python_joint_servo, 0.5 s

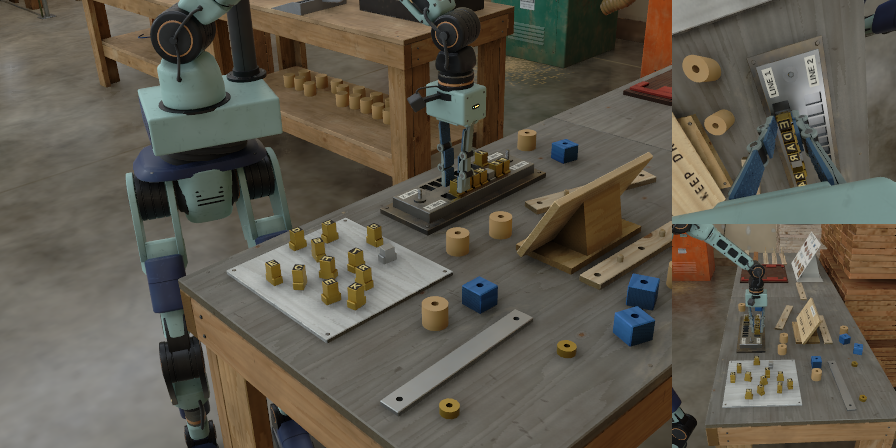R joints -63 46 -20 88 19 49 105, 395 422 59, 0 0 -100, -93 -36 0, 27. Torso joints 399. Base. Camera 1637 -174 704, -85 24 -47, 31 95 -7
arm.servo_j([-1.097, 0.802, -0.349, 1.538, 0.325, 0.857, 1.832])
arm.gripper.move(0.027)
torso.move(0.399)
base.move(0.000, 0.000, 0.000)

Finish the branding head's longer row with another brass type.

arm.servo_j([-1.059, 0.713, -0.382, 1.605, 0.314, 0.881, 1.820])
